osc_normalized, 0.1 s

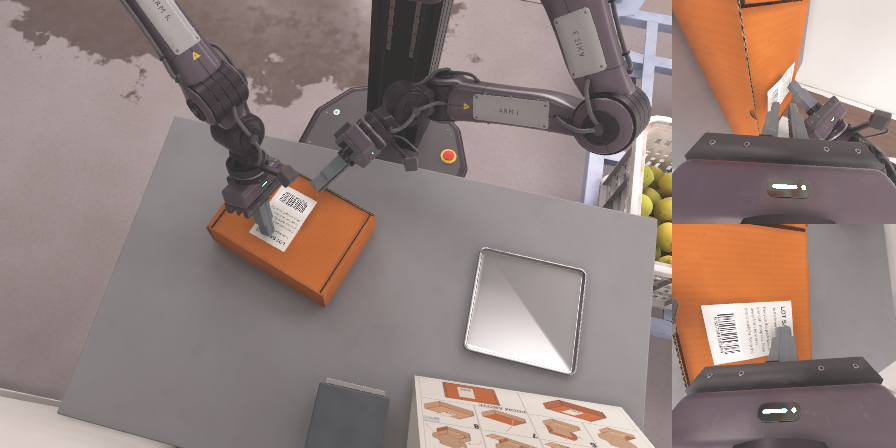R 539 -27 95, 36 31 -88, 93 -11 34, 0. L 429 28 116, 83 -43 -36, 38 -4 92, 12. Base. Camera 833 269 1119, -32 -17 -93, -42 91 -2

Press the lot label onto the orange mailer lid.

[-0.002, 0.001, -0.007, 0.000, 0.000, 0.000, 0.99, 0.025, 0.093, 0.055, 0.011, 0.075, -0.001, 0.34, 0.000, 0.000, 0.000]
